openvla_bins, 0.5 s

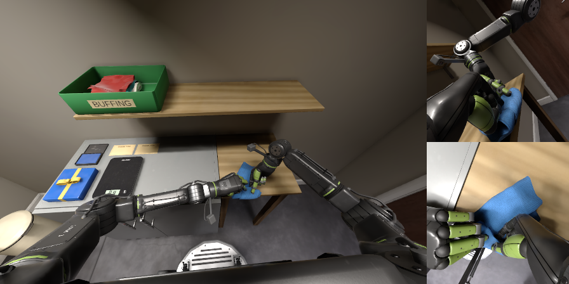R 172 212 625, -29 95 -8, -7 6 100, 0, tips 14 44 125, 15 66 125, 7 45 63, -10 43 56, -22 42 51. L 137 208 626, 65 34 69, -70 61 36, 0, tips 21 -44 80, 17 -48 125, 6 -43 74, -10 -40 66, -22 -38 60. Base. Camera 1441, 0 -67 -75

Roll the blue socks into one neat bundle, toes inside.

128 128 128 128 128 128 0 128 128 128 128 128 128 128 128 128 128 128 128 128 128 128 128 130 130 128 128 128 0 128 128 128 128 128 128 128 128 128 128 128 128 128 128 128 128 128 128
